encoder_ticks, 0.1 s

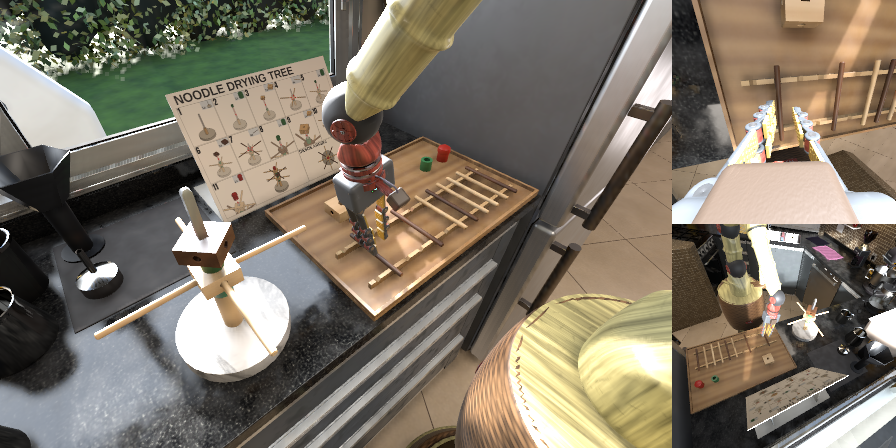R joints -17 1 37 107 -21 39 31, 464 66 72, 1 -23 -97, 5 -97 24, 28. Torso joints 258. Camera 115 404 536, 61 -43 -67, -58 -81 -1
1856,2065,2470,3266,1808,2496,2398,28,258

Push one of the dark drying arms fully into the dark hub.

1856,2068,2473,3265,1806,2491,2401,28,258
